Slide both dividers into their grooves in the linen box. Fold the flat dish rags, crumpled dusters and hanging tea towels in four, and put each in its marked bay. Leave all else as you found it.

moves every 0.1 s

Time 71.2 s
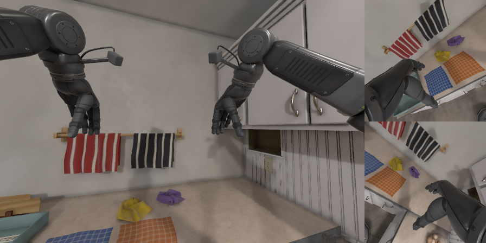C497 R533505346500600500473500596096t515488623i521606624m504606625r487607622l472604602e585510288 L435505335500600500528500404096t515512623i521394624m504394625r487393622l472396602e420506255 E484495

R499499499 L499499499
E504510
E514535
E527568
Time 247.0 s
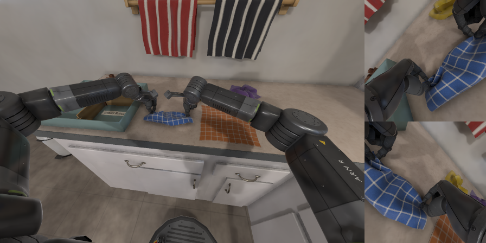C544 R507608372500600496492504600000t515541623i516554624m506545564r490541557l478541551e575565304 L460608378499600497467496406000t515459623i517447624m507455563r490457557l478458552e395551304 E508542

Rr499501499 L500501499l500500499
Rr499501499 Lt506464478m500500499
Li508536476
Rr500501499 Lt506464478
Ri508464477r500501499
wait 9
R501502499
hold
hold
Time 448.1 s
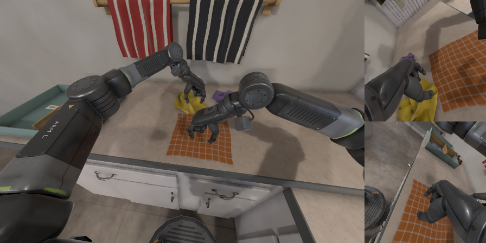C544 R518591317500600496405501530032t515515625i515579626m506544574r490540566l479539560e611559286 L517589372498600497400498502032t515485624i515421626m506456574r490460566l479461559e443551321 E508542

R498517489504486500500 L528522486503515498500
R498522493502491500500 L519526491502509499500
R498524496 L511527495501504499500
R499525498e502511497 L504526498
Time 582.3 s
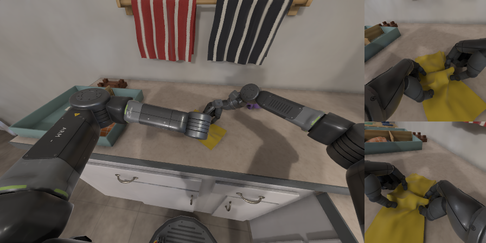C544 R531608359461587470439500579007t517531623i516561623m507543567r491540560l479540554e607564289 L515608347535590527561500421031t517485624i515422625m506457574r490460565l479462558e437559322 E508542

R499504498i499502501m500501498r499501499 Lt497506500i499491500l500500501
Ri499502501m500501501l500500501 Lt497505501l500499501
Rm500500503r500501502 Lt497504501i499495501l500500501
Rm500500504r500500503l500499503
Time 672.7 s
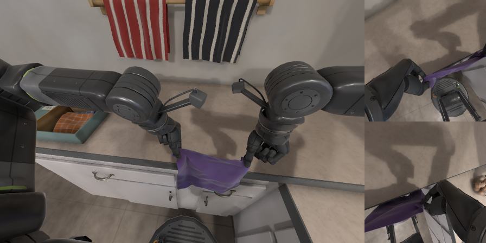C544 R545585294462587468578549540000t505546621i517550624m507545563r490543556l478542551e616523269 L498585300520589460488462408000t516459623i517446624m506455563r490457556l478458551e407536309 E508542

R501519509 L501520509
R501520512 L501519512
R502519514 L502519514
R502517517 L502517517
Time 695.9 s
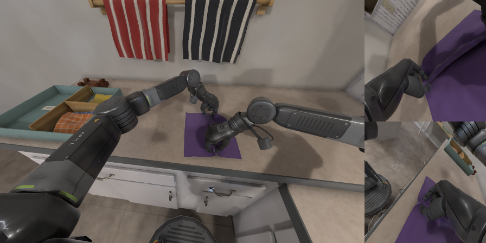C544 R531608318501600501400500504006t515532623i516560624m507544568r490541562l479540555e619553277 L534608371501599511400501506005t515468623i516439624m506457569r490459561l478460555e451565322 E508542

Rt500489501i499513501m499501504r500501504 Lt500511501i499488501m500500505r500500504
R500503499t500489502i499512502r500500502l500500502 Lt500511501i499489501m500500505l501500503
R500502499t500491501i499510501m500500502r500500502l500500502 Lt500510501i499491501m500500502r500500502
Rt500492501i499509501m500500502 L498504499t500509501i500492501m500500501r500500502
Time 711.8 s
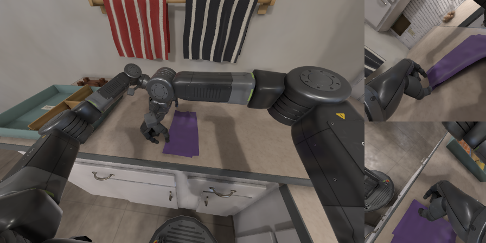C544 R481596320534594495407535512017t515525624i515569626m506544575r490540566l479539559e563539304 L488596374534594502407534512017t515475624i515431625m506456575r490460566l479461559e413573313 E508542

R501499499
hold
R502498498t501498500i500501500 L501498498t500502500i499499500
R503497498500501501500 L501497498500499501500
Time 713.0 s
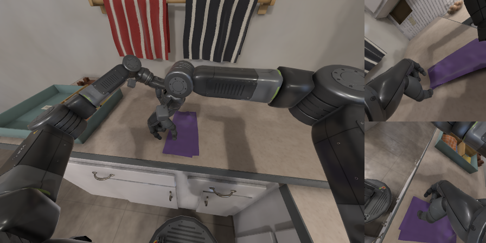C544 R487590320523597490407525526029t515517624i515577626m506544575r490540566l479539559e575538302 L486590373523597500403523498029t515483624i515423625m506456575r490460566l479461559e411567313 E508542

R514492499499510505500t500498500i500502500 L499491495497491504500t500503500i500498500
R513493499499510506500t500494500i500506500 L499492495496491504500t500506500i500494500
R513494499499510506500t500498500i500502500e522497492 L499494495496491503500t500502500i500498500
R514495499499511506500t500494500i500506500e521498492 L499495495496490503500t500506500i500494500
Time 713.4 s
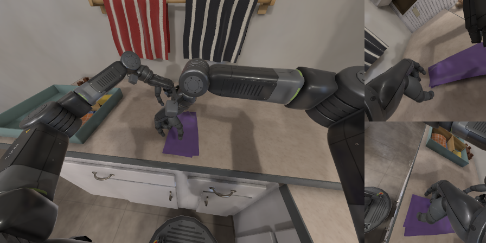C544 R491588320515598486409519537035t515513624i515581626m506544575r490540566l479539559e583537299 L485588372518598498402518487035t515488625i515419626m506456575r490460566l479461559e409564312 E508542

R515496499499511505500t500497500i500502500e520499492 L499496494495490502500t500502500i500498500
R515497500499512506500t500495500i500504500e523502491 L499497494495490502500t500504500i500495500
R516499500499512506500 L499499493494489502500
R518499501499513506500 L499499493494488501500
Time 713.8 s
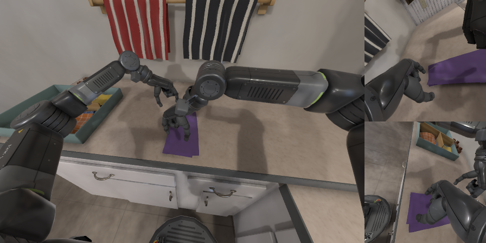C544 R496587320504598483416512552043t515507624i515586626m506544575r490540566l479539559e592537296 L484587369516599493405513471042t515492625i515414626m506456575r490460566l479461559e406563311 E508542

R520499502499514506500 L498498492494486501500e489493494
R521499503499515507500 L498498491494485500500t500501500
R522499503498515507500 L498498490494484500500
R523500503498515507500 L498499489493484500500
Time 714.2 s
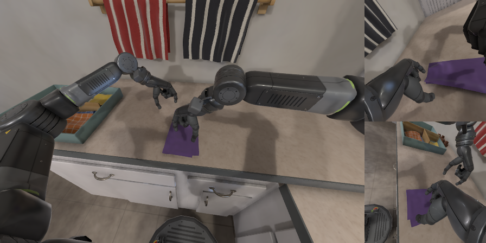C544 R503587321492598482427506568044t515507624i515586626m506544575r490540566l479539559e601539291 L483587366517598488413509452044t515493625i515413626m506456575r490460566l479461559e401561308 E508542

R522500505498516507500 L498499489493483500500
R522500506498517507500 L498499488493482499500
R521499506498517507500 L498499488494482499500
R519499506498517506500e517500485 L497499487494482499500
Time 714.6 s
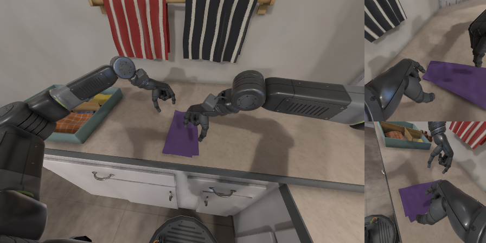C544 R511587324478596482443502582044t515507624i515586626m506544575r490540566l479539559e610541284 L482587362521596484427505432044t515494625i515413626m506456575r490460566l479461559e396560305 E508542

R517499508498517506500 L498499487494482498500
R515499509498517506500 L497499487495482498500
R512500509498517506500 L498499487496483498500
R509500509499516506500 L498499487497484498500
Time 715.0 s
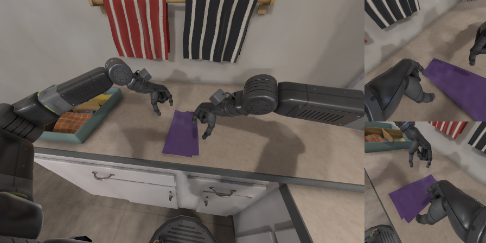C544 R516587327468594485460501592044t515507624i515586626m506544575r490540566l479539559e615542280 L482587358527595483443501418044t515494625i515413626m506456575r490460566l479461559e392558301 E508542

R506501510500516505500 L499501487497485498500
R504504512500516505500 L500503487497485497500e492497492
R502507514499517505500 L503507487498485497500e493497493
R501511516499517505500 L506511486498485496500e495501495
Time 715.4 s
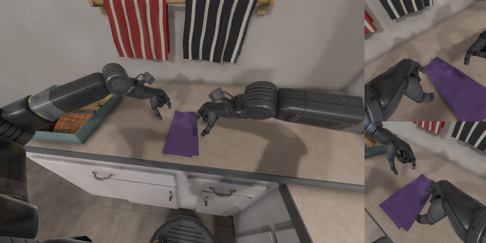C544 R518589333458590493484500599044t515507624i515586626m506544575r490540566l479539559e615544280 L482588353534593486464500407044t515494625i515413626m506456575r490460566l479461559e389558298 E508542

R500515517499516504500 L508515486498486496500
R500517518500515503500 L508516486498487496500
R499515516500514503500 L508515488499488496500
R498512513500512503500 L507512489500490497500
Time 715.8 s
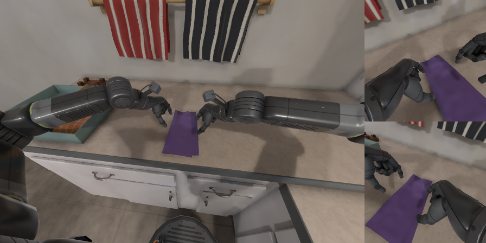C544 R517594340453588502504500600044t515507624i515586626m506544575r490540566l479539559e612548284 L485594348541591491481499402044t515494625i515413626m506456575r490460566l479461559e388560297 E508542

R498508509500509502500 L505509492500493498500
R499503505 L503504495500496499500
hold
hold
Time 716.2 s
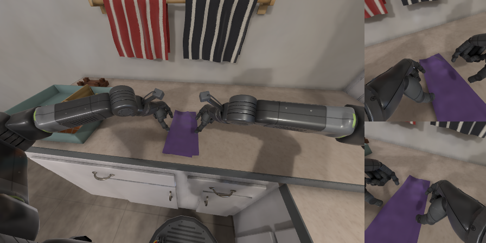C544 R517597343452587505512501599044t515507624i515586626m506544575r490540566l479539559e611550286 L486597347544590494487499401044t515494625i515413626m506456575r490460566l479461559e388562297 E508542

hold
R498502499 L501501499
R496505500 L501504500
R492509502e494503506 L501508501
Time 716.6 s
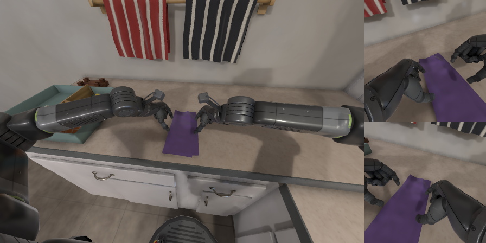C544 R516598343452587505512501599044t515507624i515586626m506544575r490540566l479539559e610550287 L486598347544590494487499401044t515494625i515413626m506456575r490460566l479461559e388562297 E508542

R489511503e489504509 L502511501500499500500
R488513504501499500500e489505509 L502513501
R488514503 L502513501500499501500
R491511502 L502510501
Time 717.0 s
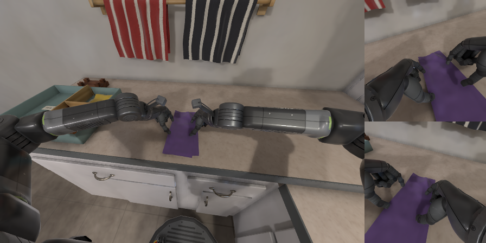C544 R511604345452587505511500599044t515507624i515586626m506544575r490540566l479539559e606553290 L487604348543590494488499401044t515494625i515413626m506456575r490460566l479461559e389564298 E508542

R493507501 L502507500
R497503500 L501503499500499500500
hold
R501499499500499500500
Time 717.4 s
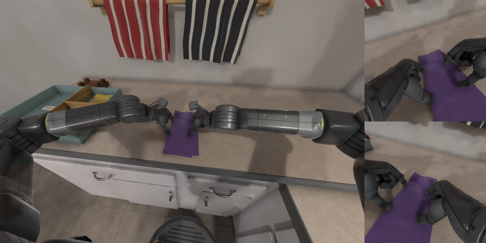C544 R510606346452587505511500599044t515507624i515586626m506544575r490540566l479539559e604554291 L487605348543590494489499401044t515494625i515413626m506456575r490460566l479461559e389565298 E508542

hold
hold
hold
R500499499 L501500499
R499500499 L502501499
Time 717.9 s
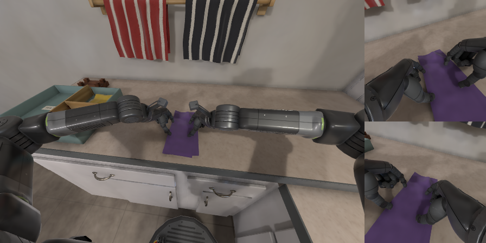C544 R510606346452587505510500599044t515507624i515586626m506544575r490540566l479539559e605554291 L487605348543590494489499401044t515494625i515413626m506456575r490460566l479461559e389565298 E508542

R498502499 L502502499
R498503499 L502503499
R499503499 L502503499
R499502499 L502503498
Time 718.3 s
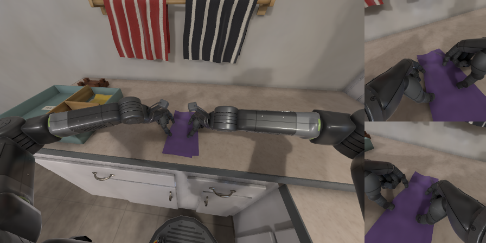C544 R509607346452587505510500599044t515507624i515586626m506544575r490540566l479539559e604555292 L488607348543590494489499401044t515493625i515413626m506456575r490460566l479461559e390566299 E508542

R499503499 L503503498
R498503499 L503503498
R498503499 L503503499
R499503499 L502503499
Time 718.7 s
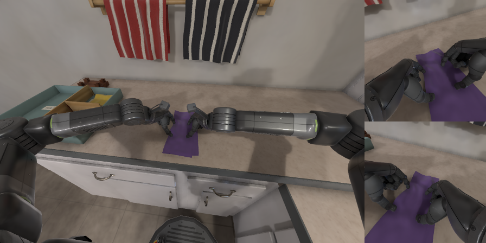C544 R508608346452587505510500599044t515506624i515587626m506544575r490540566l479539559e603556292 L489608348543590495489499401044t515493625i515413626m506456575r490460566l479461559e390567299 E508542

R499503499 L502504499
hold
L501503499
hold
Ri500500499
R500503499t501501500 Li499501500
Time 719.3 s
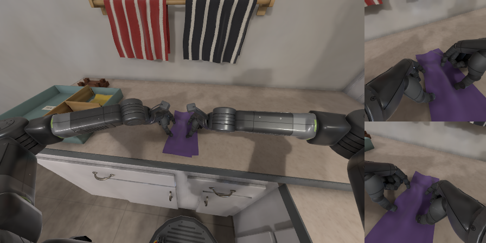C544 R508608346452587505510500599044t515506624i515587625m506544575r490540566l479539559e603556293 L489608349543590495489500401044t516493625i515413625m506456575r490460566l479461559e390567300 E508542

hold
R500503499 Lt499500500
hold
Ri500500501
Rt499501501
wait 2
Rt499500500i500499500 Lt499499499
Rt499506500i500493500m500500499r500500499
Rt500514499i501485499m500500497r500500497l500500498 Lt499500500
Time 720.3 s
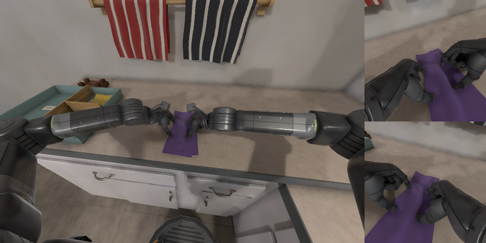C544 R508608346452587505510500599044t516507625i515587626m506544575r490540566l479539559e603556293 L489608349543590495489500401044t515493624i515413625m506456575r490460566l479461559e390567300 E508542

Rt500522498i501478498 L501504499t500492500i501509500m500500499r500500499l500500499
Rt500522497i501479497m500500497r500500497l501500497 Lt500483500i501518499m500500497r500500497l500500498
Ri500487498m500500497r500500497 Lt501476498i502524498l501500497
R501503500t499507498i500495499l500500498 Lt500478497i501522497m500500497r500500497
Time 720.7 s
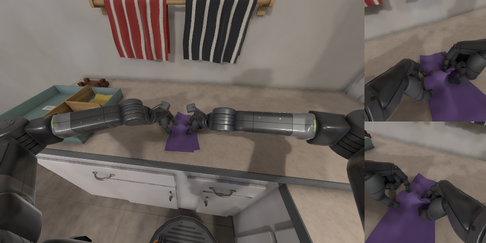C544 R508608346452587505510500599011t517528623i517563623m506544570r490540563l479540556e603557293 L489608349544590495489500401024t517480624i516428625m506456572r490460563l479461558e391567300 E508542

Rt498496501i499506501m500500501r500500501l500500501 Li500512498m500500497r500500497l501499497
Rt498486502i499515502r500501503 Lt499495499i500504499m500500497
Rt498483502i499519502l500499503 Lt498501501i499499501m500500497r500500497l500500498
Rt497482502i498518502m500500502r500500502l500500502 L501502498t499503502i499497502m500500497r500500497l500500498
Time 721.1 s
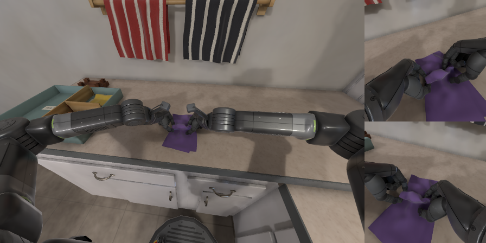C544 R508608346451587505510500599022t517522624i516572624m506544571r490540564l479539557e603557293 L489608348543590495489499401005t517467622i517439623m506456569r490460560l479460555e391567300 E508542

Rt497486501i498514501m500500503r500500502l500500502 L501503498t499504502m500500497r500499498l500499498
Rt497489500i498510500 Ll500499499
Rt497492500i499507500 L501504499t498502501m500500501r499499501l500500501
Rt497494499 Lt498502501m500500503r499500502l500500502
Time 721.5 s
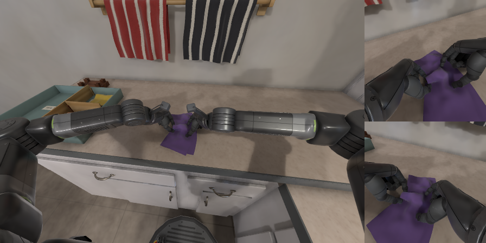C544 R508608346451587505510500599039t516511625i515585625m506544574r490540566l479539559e603557293 L489608348544590495489500401006t517469623i516438624m506456566r490459558l479460553e391567300 E508542

Rt498499500 Lr500500503l500501503
Rt499510500i500492500m500500499r500500499l500500499 Lm500500503r500500503
Rt500519499i501483499m500500497r500500497l500500497 Lt498503501m500500503r500500503l501501502
Rt501526496i502476497 L501503500i499497501
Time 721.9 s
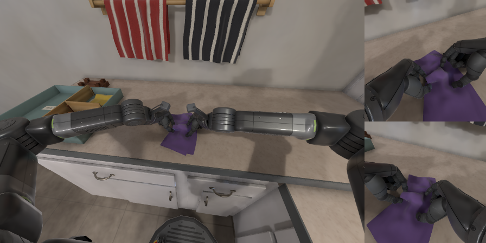C544 R508608346451587505510500599033t517515625i516581625m506544573r490540565l479539558e603557293 L489608348544590495489500401006t517468623i516438624m506457570r490459562l479461556e391567300 E508542

Rt500521496m500500497r500500497l501501497 Lm500500502l500500501
R500504500i500490498m500500497r500500497l501501498 Lt498504501i499496501r500500501l500500501
Rt498502500i499498500m500500497l501501498 L501504499t498508501i499492501m500500502r500500502l500500502
Rt499497502i499502502m500500497r500500497l500500498 Lt498514501i499486501m500500502
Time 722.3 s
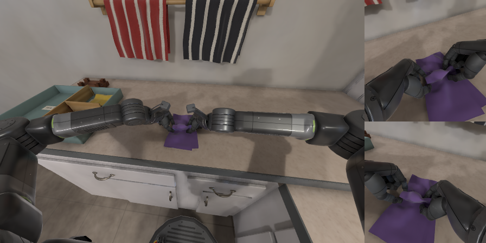C544 R508609346452587505510500599004t517534621i517563623m506544570r490540562l479540555e603557293 L489608348544590495489499401007t516469624i516437624m506457572r490459564l479461557e391567300 E508542

R500503498t499496502i499503502m500500497r500500497l500500498 L500504498t498515501i499485501m500500502r500500502l500500502
Rm500500497r499501498 Lt498515500i499486500
Rm500500499 L500504499t498512500i499488500
Rt499498501i499503501m500500501r500501501l500500501 L500504500t498509500i499490500
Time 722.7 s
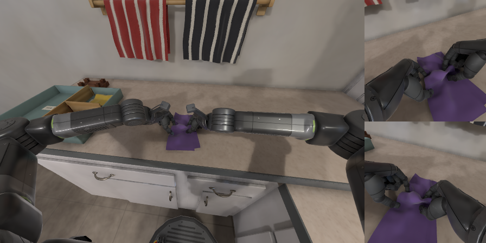C544 R508608347451587505510500599007t517532622i516564624m506544566r490541559l479540553e603557293 L489608348544590495489500401029t516484624i515423625m506457574r490459566l478461560e391567300 E508542

Rt499497501m500500503r500500502l500500502 Lt498507500
Rt499496501i499504501m500500502 Lt499496500i500500501
Rt498492501i499507501m500499503r500500502 Lt499486499i500510500m500500499r500500499l501500499
Rt498487502i499511502m500500505r500498503l500500503 Lt500478497i501519498m500500497r500500497l501500497
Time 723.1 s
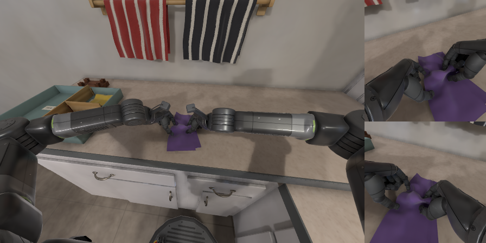C544 R508608346451587505510500599008t517531623i516564624m506544568r490541561l478540555e603557293 L489608349544590495489500401031t516484624i515420626m506457574r490459566l478461560e391567300 E508542

Rt498486501i499512501m500500505r500498504 Lt501476495i502523495
Rt498487501i499511501m500501504r500499503l500500502 Lt500484496i501517496m500500497r500500497
Rt498488501i499510501m500500502l500500502 Lt499494499i500505499m500500497r500500497l501500497
R501504499t497490501i498509501r500501501 L501502499t499502502i499497502m500500497
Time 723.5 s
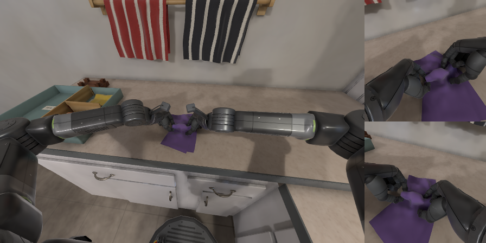C544 R507608346451587505510500599023t517520624i516573625m506544574r490539565l478540558e603557293 L489609348543590495489499401000t517462620i517441622m506457570r490459562l479461556e391568300 E508542

Rt497491501r500501501 Lt499505503i499495503m500500497r500500497
Ri498506500l501499501 L501503499i499495502m500500497r500499497l500499498
Rt497495500 Lt498504502m500499498r500499498
Rt498501500i500501500 Lt498504502i499495502l500499500
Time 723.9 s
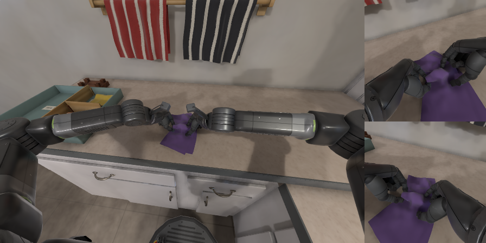C544 R507608347451587505510500599031t516515625i515578625m506543574r490540566l479539559e603557293 L489608348544590495489500401001t517464622i516439623m507456566r490459559l479460553e391568300 E508542

Rt499510499i501491499m500500499r500500499l500500499 Lt498508502i499493502m500500502r500500502l500500502
Rt500519497i502483497m500500497r500500497l500500497 Lt498513502i499489502m500500504l500500503
Rt500525495i502477495 Lt498515502i499488502m500500505r500501506
R501504500t500521495i502482496m500500497r500500497 Lt498515501i499488501m500499504
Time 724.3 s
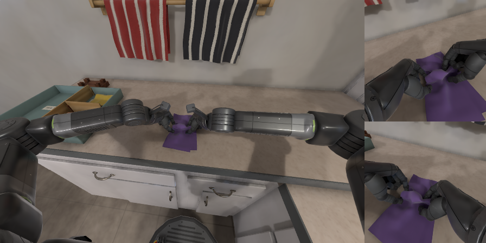C544 R507608346451587505510500599009t518529623i517563623m506543572r490540563l479539557e603557293 L489608348544590495489500401011t517471624i516434624m507456569r490459561l479460556e391568300 E508542

Rt498509498i500493499m500500497r500500497l501501498 L500504500t497513501i498489501m500500502r500501505l500500502
Rt498500501i499501502m500500497l501501498 Lt496511500i498490501m500501504
R500502500t498497502i499503502m500500497r500500497l501501498 Ll500500502
R500503499t498496502i499504502m500500497r500500497l500500498 Li498493501
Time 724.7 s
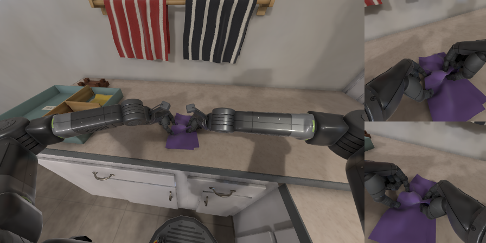C544 R507609346451587505510500599000t517537622i517557623m506543568r490540560l479540555e603557293 L489608348544590495489500401026t516483624i515427625m507457574r490460566l478460558e391567300 E508542

R500504499m500500497r500501498l500500498 Lt497503500
Ri499504502m500501499 Lt499497500i500501500m500499500l500501501
Rt498495502i499504502m500500501r499501501l500500501 L499504500t500488499i501509499m500500498r500499498l500501499
Ri499505502m500500503r499501502l500500502 Lt501481497i502516497m500500497r500500497l500500498
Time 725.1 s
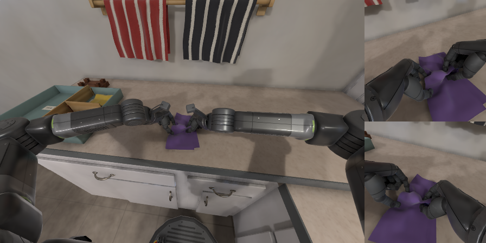C544 R507608346451587505510500599000t517536622i516558624m507544567r490541559l479540554e603557293 L489608348544590495489500401020t516478624i516430625m507457574r490460565l478461558e391567300 E508542

Rm500500503r500500503l500499503 L500504500t501480496i502518496m500500497l501499497
Rm500500502l500500502 Lt500483496i501515496m500500497r500500497
R501504499t499493501i499507501m500500502r500500502l501499502 Lt499493499i500506499m500500497r500500497l501499498
Rt498489502i498510502m500501503r500500503l501499503 L501502500t499501501i500499501m500500497l500500498
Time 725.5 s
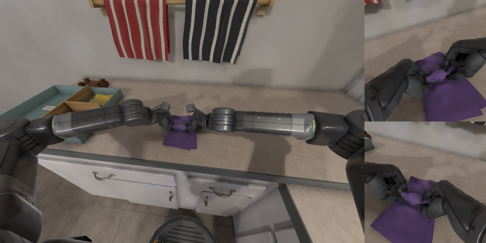C544 R507608346451587505510500599003t517534623i516560624m507544570r490541562l479540556e603557293 L489609348543590495489499401000t517462621i517445622m507457570r490460562l479459555e391568300 E508542

Rt498488501i498511501m500501504 Lt498503502i499497502m500500497r500500497l500500498
Rt498489501i499511501m500500502l500500502 L501503499t499504502i499496502m500500497l500500498
Rt498490501i499511501m500500502r500500502l500500501 Lt499505502i499496502m500500497r500499498
Rt498491501i499510501l500500501 Lt498504502i499496502m500499499
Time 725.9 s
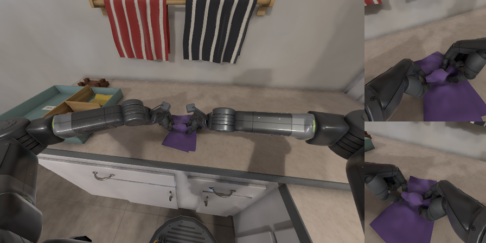C544 R507608346451587505510500599016t517525624i516569625m507544573r490541565l479539559e603557293 L489608348544590495489500401000t517464622i517444623m507456566r491459559l479459553e391568300 E508542

Rt497492501m500500502 Lt498504502i499496502m500500501r499499501l500500501
Rt498498501i499503501 Lt498504502i499495502
Rt499508499i500494499m500499500l500500499 Lt498507502i499493502m500500502r500500503l501501502
Rt500517496i502486497m500500497r500500497l500500497 Lt498509502i499490502m500500502r500501505l501502503
R501504499t500523494i502480495l501500497 Lt498510501i499490501m500502504r500501505l500502503
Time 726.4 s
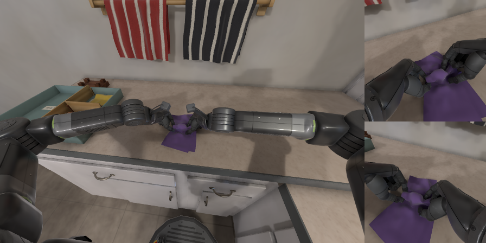C544 R507608346451587505510500599012t517528623i516566624m507544573r490541565l479539558e603557293 L489608348544590495489500401002t517466623i516441624m507456568r490459562l479460555e391568300 E508542

Rm500500497 Lt498510501i499490501m499502504l500501503
R501502500t499509498m500500497r500500497l501501497 L500504500t497510501i498490501m499501504r500500502
R500503500t499502500i500498500m500500497 Lt497509501i498491502l500500502
Rt499499501i500501501m500500497r500500497 Lt496508501i498491502
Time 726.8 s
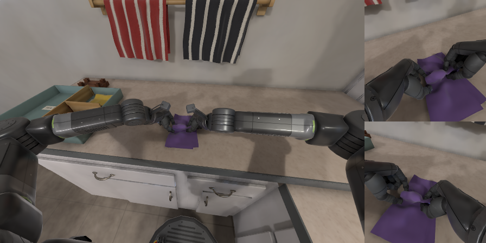C544 R507609346451587505510500599000t517540621i517557622m507544569r490541561l479540555e603557293 L489608348544590495489500401012t517473624i516434625m506458573r490460566l479462558e391568300 E508542

Rt499498501i500502501m500500497r500500497l500500498 Lt496507501m500499501l500499501
Rt498497502i499503502m500500497 Li498493501
Rt498496502l500500499 L499505500t498500500i499499500m500499501
R500504499t498494502i498504502m500500502r500500502l500500502 Lt500490498i501508498m500499500r500500499l500500499
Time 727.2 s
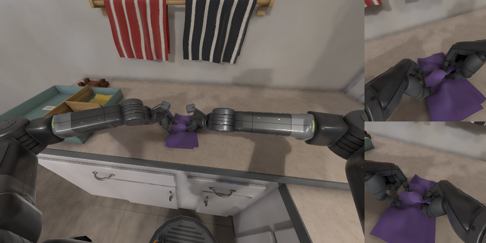C544 R507608347451587505510500599000t517539622i517558623m507544566r491541558l479540553e603557293 L489608349544590495489500401018t516477625i515431626m506457574r490460566l479461559e391567300 E508542

Rt498491502i498507502r500500506l500501504 Lt501482496i502517496m500500497r500500497l500500497
Rt498490502m499500507l500499505 L499504499t501477493i503521493l501500497
Rt498489502i499508502 Lt500483495m500500497r500500497
R501504499t498489502i499509502m499500505r499500502l500499503 L501502500t499491498i501507498m500500497r500500497l501499498
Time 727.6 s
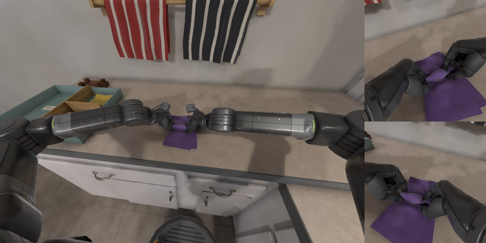C544 R507608346451587505510500599002t517534623i516559624m506544572r491540564l479539558e603557293 L489609348543590495489499401000t517461621i517445622m506457571r490460563l479461557e391568300 E508542

Rt497489502i498510502m500500502r499500502 Lt499495499i500504499m500500497l501499498
Rt497490502i498510502m500500502 L501503500t499498500i500502500m500500497r500500497l500500498
Rm500500501r500500501 Lt499500500i500501500m500500497r500500497l500500498
Rt496493501i498508501 Lt499502501i500499501m500500497l500500498
